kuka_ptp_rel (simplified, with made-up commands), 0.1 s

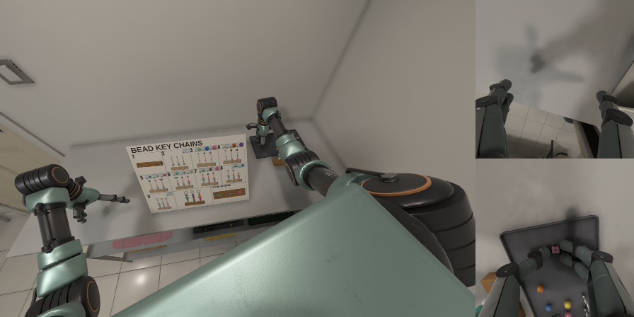R joints 35 19 62 16 -98 13, 582 -397 830, 0 0 -100, 93 -37 0, 15, tips 0 -16 146, 12 16 146, -12 15 147. L joints 23 17 90 17 -113 90, 522 340 876, 0 0 -100, 0 -100 0, 126, tips 0 75 145, 12 -74 147, -12 -74 147. Torso joints 734. Base. Camera 120 -32 1486, 52 -26 -81, -44 -90 0

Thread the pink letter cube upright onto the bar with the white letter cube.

R: PTP_REL {A1 -0.02, A2 -0.10, A3 -0.40, A4 -0.09, A5 0.43, A6 -0.06}
R: GRIP(14.7)
